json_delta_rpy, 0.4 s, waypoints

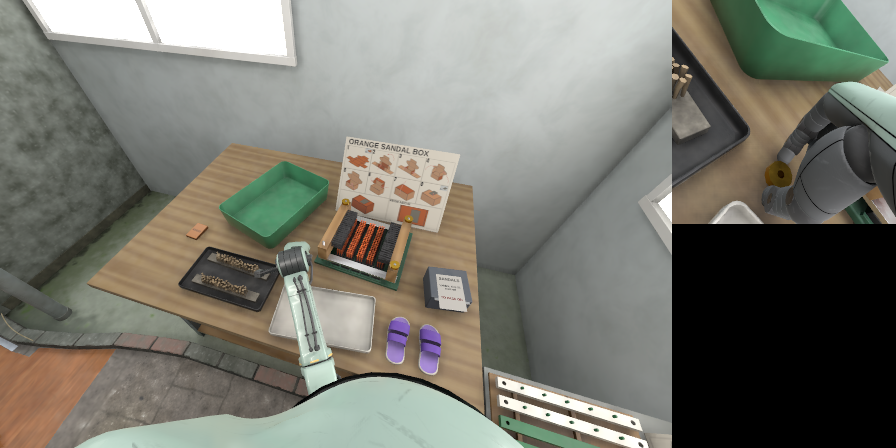R 480 394 19, 1 0 -100, 84 54 1, 15, tips 19 32 148, 20 81 150, 8 52 89, -13 48 80. Base. Head 28 48. Camera 100 37 814, 59 31 -74, 47 -88 0

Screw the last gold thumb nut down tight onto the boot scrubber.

{"arm": {"position": {"x": -0.1, "y": 0.0, "z": -1.1}, "rotation": {"roll": -0.1, "pitch": 0.1, "yaw": 0.0}, "grip": 0.00, "thumb": {"thumb_x": 0.0, "thumb_y": 3.0, "thumb_z": 0.0}, "index": {"index_x": 0.6, "index_y": -7.1, "index_z": 0.1}, "middle": {"middle_x": -0.1, "middle_y": 0.1, "middle_z": 0.3}, "ring": {"ring_x": 0.0, "ring_y": 0.1, "ring_z": -0.2}}}
